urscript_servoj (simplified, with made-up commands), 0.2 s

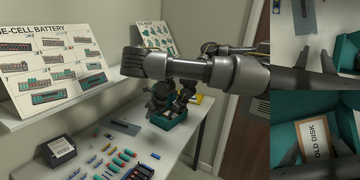R joints 86 -6 -122 90 -61 -28 5, 528 1 23, 41 1 -91, 2 -100 0, 75. L joints 95 36 -113 122 -68 -30 -6, 514 241 125, 41 1 -91, 2 -100 0, 30. Torso joints 768. Base. Camera -10 840 613, 67 -63 -39, -68 -73 0
right: servoj([1.5050, -0.0967, -2.1219, 1.5657, -1.0582, -0.4813, 0.0800])
right: rq_move(82)
left: servoj([1.6664, 0.6278, -1.9746, 2.1288, -1.1919, -0.5318, -0.0982])
left: rq_move(186)
set_torso([0.768])
set_base([0.000, 0.000, 0.0000])

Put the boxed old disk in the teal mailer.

right: servoj([1.4959, -0.0974, -2.1266, 1.5592, -1.0505, -0.4876, 0.0743])
right: rq_move(87)
left: servoj([1.6659, 0.6279, -1.9745, 2.1277, -1.1913, -0.5315, -0.0994])
set_base([0.000, 0.000, 0.0004])
